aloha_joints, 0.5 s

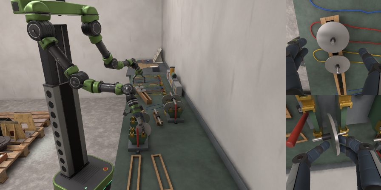R joints -15 29 59 -35 -64 -89, 716 -87 999, 27 22 -94, -51 86 6, 15, tips 0 -17 145, 12 15 147, -12 16 147. L joints 87 26 62 36 -68 115, 173 798 978, 0 0 -100, 87 50 0, 112, tips 0 65 145, 12 -64 146, -12 -64 147. Torso joints 829. Base. Camera 1254 -1023 1600, -46 82 -35, 87 49 -2
[1.517, 0.459, 1.078, 0.624, -1.183, 2.009, 0.89, 0.000, 0.065, 0.145, 0.012, -0.064, 0.146, -0.012, -0.064, 0.147, -0.261, 0.505, 1.033, -0.603, -1.111, -1.545, 0.12, 0.000, -0.017, 0.145, 0.012, 0.015, 0.147, -0.012, 0.016, 0.147, 0.829, 0.000, 0.000, 0.000]

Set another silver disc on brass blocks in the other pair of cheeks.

[1.517, 0.459, 1.078, 0.625, -1.183, 2.009, 0.89, 0.000, 0.064, 0.145, 0.012, -0.064, 0.146, -0.012, -0.064, 0.147, -0.341, 0.474, 1.060, -0.835, -1.141, -1.427, 0.12, 0.000, -0.017, 0.145, 0.012, 0.016, 0.147, -0.012, 0.015, 0.147, 0.829, 0.000, 0.000, -0.001]
